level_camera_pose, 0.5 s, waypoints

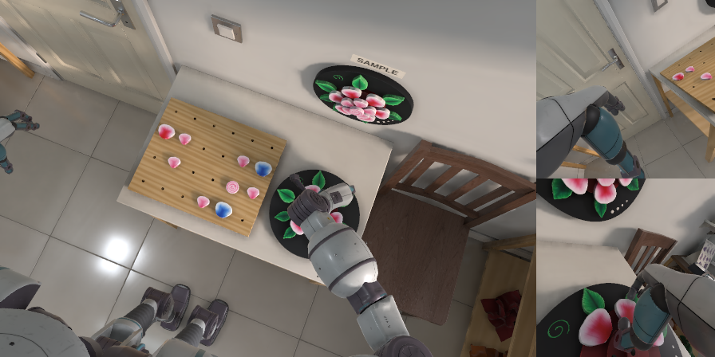R 208 1373 254, -2 100 5, 95 0 32, 26, tips 24 26 134, 25 90 136, 9 55 79. L -701 1176 370, 0 100 1, -36 1 -93, 119, tips 22 14 152, 30 -130 154, 6 -130 154. Base. Camera 1412, 0 97 23, 100 0 0
R552843313498600505595500532026t500500500i500500500m500500500 L325794343500600501464501407119t500500500i500500500m500500500 B500500500

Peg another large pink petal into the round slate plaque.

R552843313498600505595500532029t500498500i500502500m500500503 L325794342500600500464500407119
